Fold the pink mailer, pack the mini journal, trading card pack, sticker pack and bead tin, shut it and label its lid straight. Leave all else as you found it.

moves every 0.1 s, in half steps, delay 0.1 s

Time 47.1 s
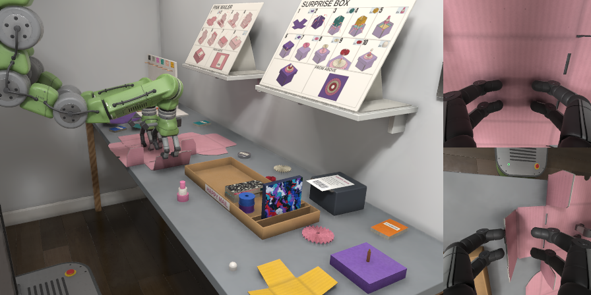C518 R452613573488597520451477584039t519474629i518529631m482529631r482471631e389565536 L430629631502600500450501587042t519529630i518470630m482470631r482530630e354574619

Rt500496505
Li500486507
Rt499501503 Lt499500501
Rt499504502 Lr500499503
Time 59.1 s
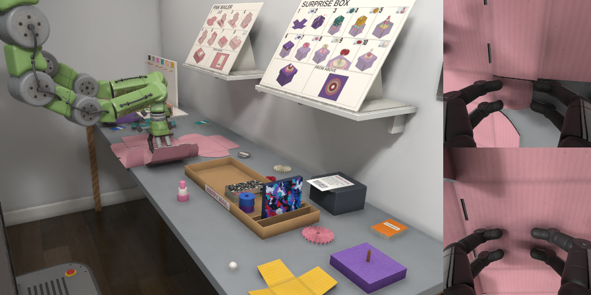C518 R441629611501600500452500588041t519471630i518528629m482528629r482470629e390570554 L438628664512597480453524585044t518530631i518471631m482470631r482529631e364565639

Rm500501502r500501502 L503506496t500497500
R500528496
R498536496i500502503 L505506493
R497544494t499500502m500502503r500501503 L505504491498502500500
R499544494t499500503 L506486487t501496500r500499500
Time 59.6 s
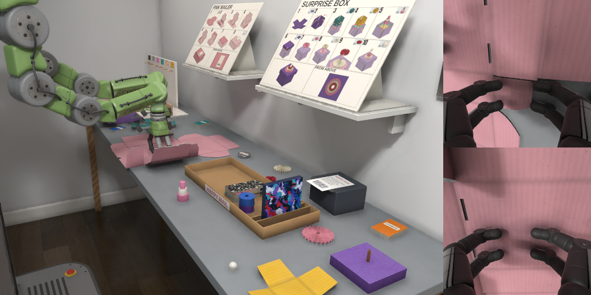C518 R441629611501600500452500588041t519471629i518528629m482528629r482470629e390570554 L438628664511597480453523585044t518530631i518471631m482470631r482529631e364565640

R499544494i500503504 L510468485498502500500t500499500i500501500m500502499r500497499
Ri500503505m500503504r500502504 L516454480t500495498i500507498m500507498r500491497
Rt500500504i500504505 L523454471t500491496i500513495m500513495r500484494
L529460460t500490496
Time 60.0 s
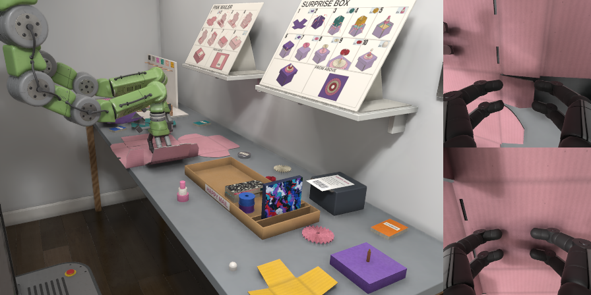C518 R441630612501600500452500588041t518471629i518528629m482528629r482470629e390570555 L438621662511597480454523586045t519533632i518472630m482472630r482532631e365564639

Ri500505505m500504504 L534470447t500495499i500503499m500503499r500490498
Rt500500504i500505505m500505504r500503504 L537484441t500500503i500490504m500490504r500507503
Rt500500504i500506506m500505505 L537498441t500503504m500489504r500513505
Rr500502504 L535518443502500504500t500504505r500515505
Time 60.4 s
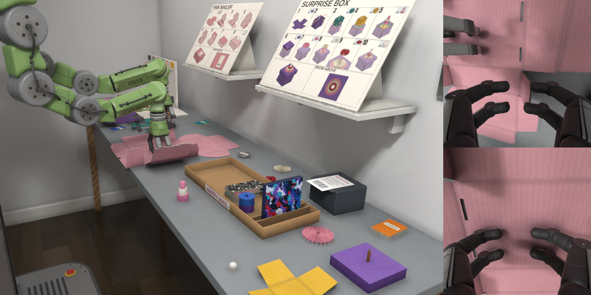C518 R441629611501600500452500588041t518471630i518528629m482528630r482470630e390570555 L443612653512597480455523586030t519526627i518479628m482479628r482519627e367561635

L534536447507500505500t500504505r500513505
L529556454505500505500t500505505r500513505
Rt501498504m500505504 L524566463503500506500t500506505r500510504
L525558471r500498499
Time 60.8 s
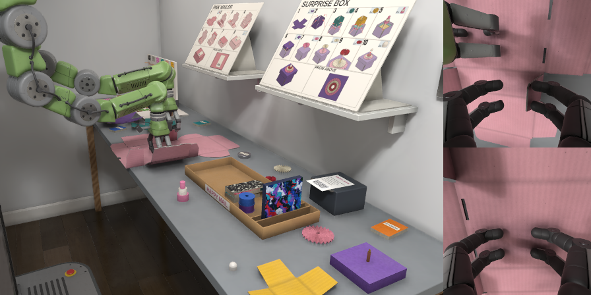C518 R442629611501600501452500588040t518472630i518529630m482529631r482472630e390570555 L449617642509598484454518587042t519530632i518471631m482471630r482533632e371561630

Rr500500504 L519556475r500494498
Rt500497504i500506506 L512538486t499500499
L506510499t499499499
Ri500507505r500499503 L494474517t500498500
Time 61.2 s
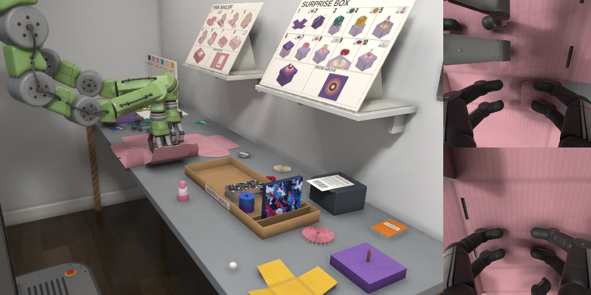C518 R442629611501600501452500588040t519472631i518528630m482529631r482472631e390570555 L452626637508599485454517587045t518532632i518471631m482471630r482530631e374561628

Rr500499503 L487436538t500498500
Rt500497503 L477416555t500498499
Rr500498503 L465424561t500499499
Rt499496503i500508505m500506503 L437454544498500500500
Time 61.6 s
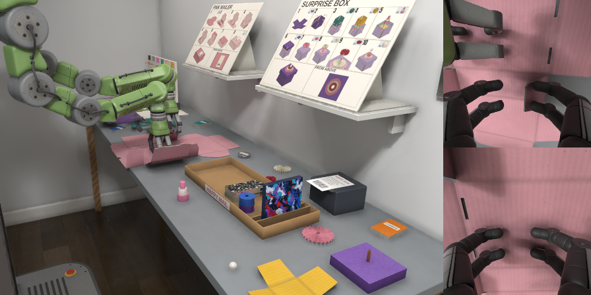C518 R442629611501600501452500588040t519472631i518528630m482529631r482472631e390570555 L449615643508599485454517587043t518530632i518471631m482471630r482529631e371560630

Rr500498503 L410484521496500500500
Rr500498503 L394506507494500501500
Ri500509505 L393514501494500501500e407546483
L395524497496500500500
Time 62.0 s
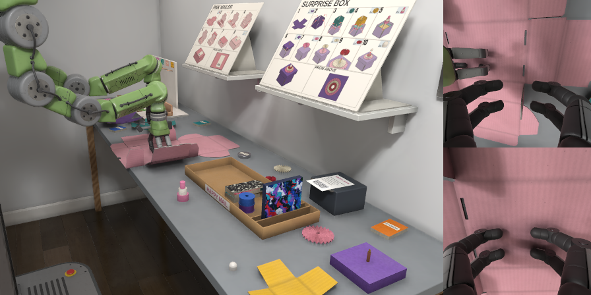C518 R442629612501600501452500588040t518471630i518528630m482528630r482472630e390570555 L431609648510598483454520587042t518529631i518471631m482471630r482529631e357566630

Rt500496504m500507504r500497504 L398532492496500500500
Ri500510506 L400538488496500500500
L402544486496500500500
L406552485496502500500
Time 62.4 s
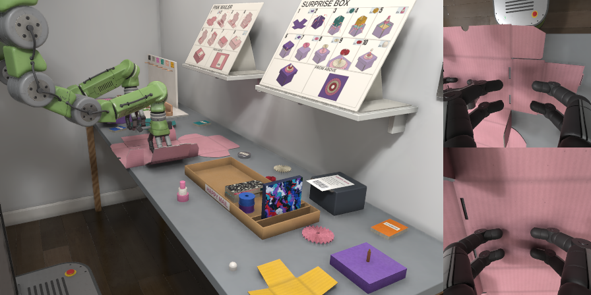C518 R442629612501600501452500588040t518471630i518528630m482528630r482472630e390570555 L409614645512597481454522586042t518529631i518471631m482471630r482529631e337575624

Ri500511505 L416558486
Rm500508503 L450556490
Ri500511506m500508504r500496504 L487550494
L511532491498500502500
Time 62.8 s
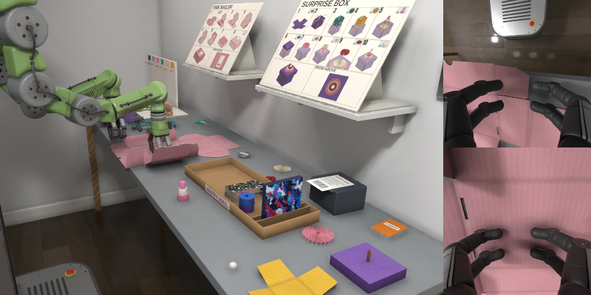C518 R442629612501600501452500588040t518472630i518528630m482528630r482472630e390570555 L392625642512597479455524586042t518529631i518471631m482471630r482529631e321580616

Rt500495505i500512506 L516510482
Rm500508504 L514486482
Rr500495504 L512466486
L518454482t501496499
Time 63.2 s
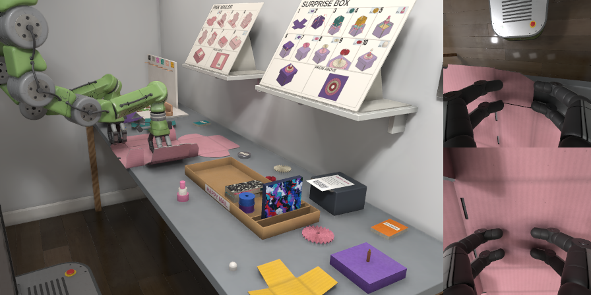C518 R442629612501600501452500588040t518472630i518528630m482528630r482472630e390570555 L393627639511597479455524586045t518533632i518471631m482471630r482532631e321580615

Ri500513506m500509504 L523452473t501494498r500495499
Rt500495504 L528458462t501493498
Ri500514506 L532468452t500491498r500493499e512492501
L535482441r500493499e514498498
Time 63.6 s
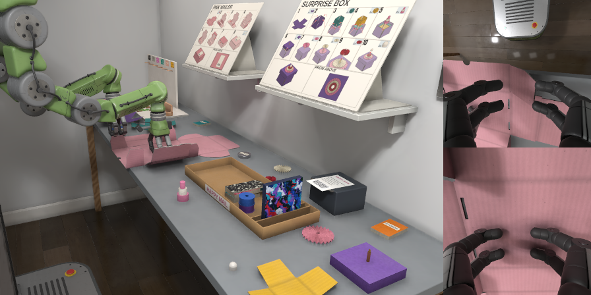C518 R442629612501600500452500588041t518471631i518528630m482528630r482471630e390570555 L395616635512597480454523586046t519533631i518471631m482471630r482532630e323577616

L539498437496500502500t500493500
Ri500515506 L537518441500500504500r500499503
Rt501494504m500510504r500494504 L534534447505500505500t500501503r500503504
L529548456507500505500t500504504r500506505
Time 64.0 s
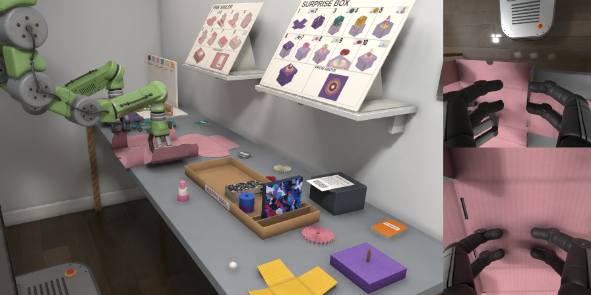C518 R442629612501600501452500588041t518472630i518528630m482529630r482472630e391570555 L402612623511598481454522586035t519522627i518471631m482471630r482521626e326576615

Rm500509504 L528548462504500501500t500504503r500505502
L522552469t499504502
L517554476
Rt500494504i500515506 L512538486t499503500
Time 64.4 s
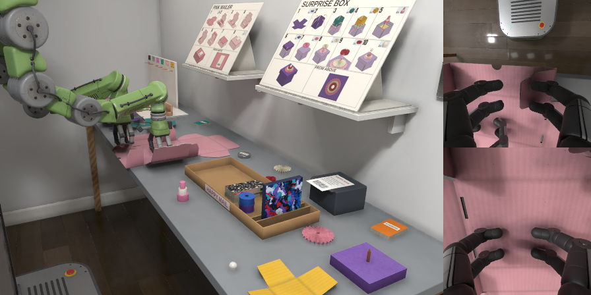C518 R442629612501600501452500588041t519471630i518529630m482530630r482471630e390570555 L406622615508599485454517587040t519527631i518471631m482471630r482528631e328579614

L506510499t500502500r500501500
L496472517t500501500r500501500
Rt499493504i500515507r500494504 L488438536
Rm500508504 L480420551
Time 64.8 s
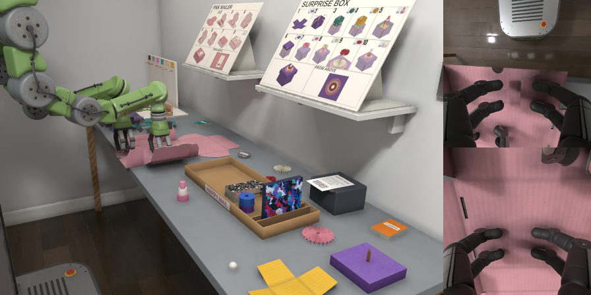C518 R442629612501600501452500588041t519471630i518529630m482530630r482471630e390570555 L406624614508599485454517587042t518530631i518471631m482471630r482529631e327579614

L478424563
L488450582
Re495514495 L502478597498500500500e519470520
Rt500494504 L511498603496500500500
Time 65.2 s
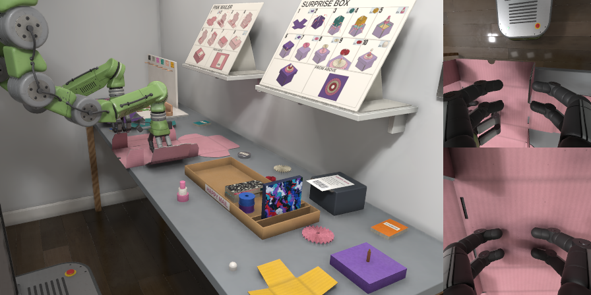C518 R442629612501600501452500588042t518471630i518529630m482530630r482471630e390570555 L401609626509598485454518587042t518529631i518471631m482471630r482529630e327574616

L511508605496500500500
L511518605496500499500
Ri500516507m500507504 L511526603
Rr500493504 L508534600498500498500
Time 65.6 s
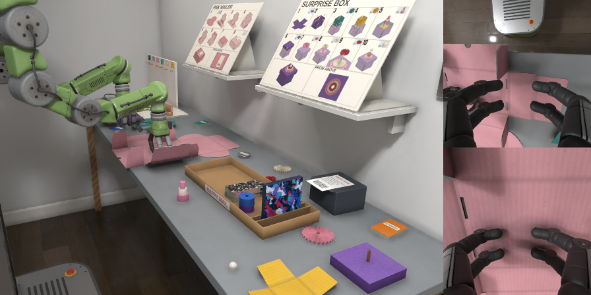C518 R442629612501600501452499588042t518471630i518529630m482530630r482471630e390570555 L402610647510598481454522586042t518529631i518471631m482471630r482529630e333571623

Rm500507505 L510542598498500498500
L515556587
L519562570
L515544542
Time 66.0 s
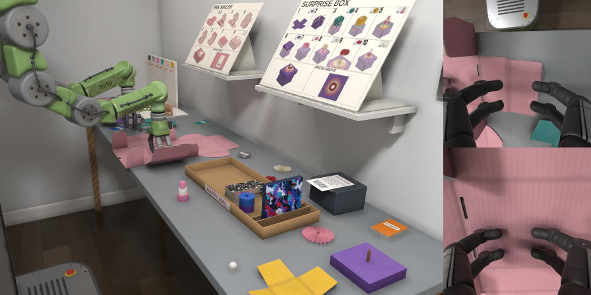C518 R442629612501600501452499588042t518471630i518529630m482529631r482471630e390570555 L403618666511597478455524586042t518529631i518471631m482471630r482529630e339572632

L510518517
hold
Rt500495503i500517507r500494504 L504504500500500500500
Rm500508504
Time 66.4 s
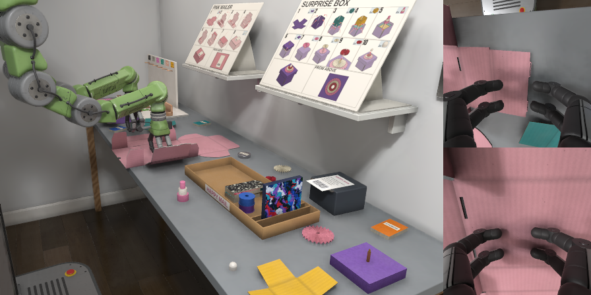C518 R442629612501600501452499588042t518470630i518529630m482529631r482470630e390570555 L405623672511597479455524586042t518529631i518471631m482471630r482529630e341573635

hold
Rt500496503
hold
L506504503
Ri500518507 L510506503
hold
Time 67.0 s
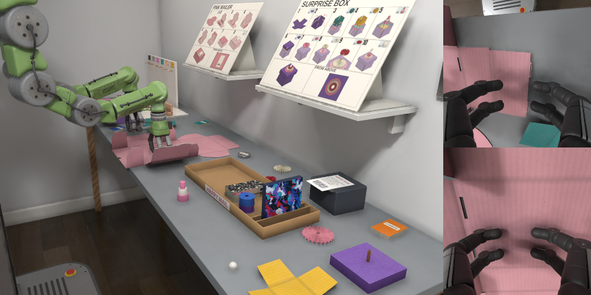C518 R442629612501600501452499588042t518470630i518529630m482529631r482470630e390570555 L405623671511597479455524586042t518529631i518471631m482471630r482529630e341573635

Rt500497503
hold
Rr500495505
L504508501
Ri500518507 L506524501
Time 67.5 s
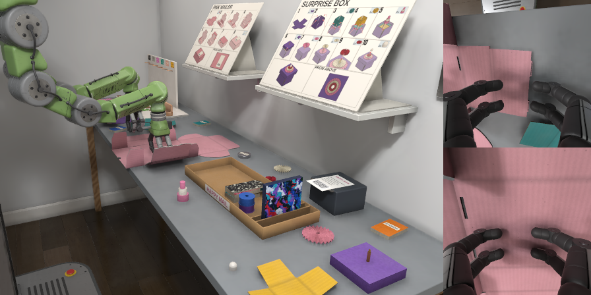C518 R442629612501600501452499588042t518471630i518529630m482529631r482471630e390570555 L405624671511597479455524586042t518529631i518471631m482471630r482529630e342573635

R495548493 L508536499
L513528490
Rt500497503r500494505 L516510482
Rm500507504 L514488482
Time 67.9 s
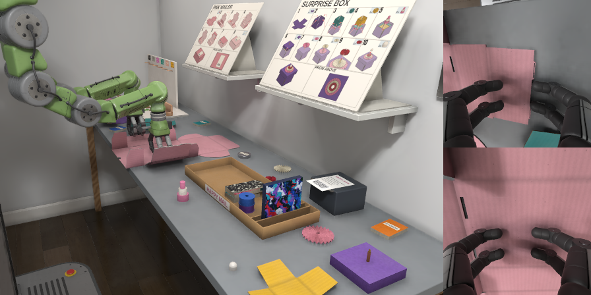C518 R442629612501600501452499588042t518471630i518529630m482530631r482471630e390570555 L407628670511597479455524586042t518530630i518471631m482471630r482529630e342574635

L512468484t501498500r500498500
L514456480t501495499
L517458476t501493498r500494499
L517466476t500497499
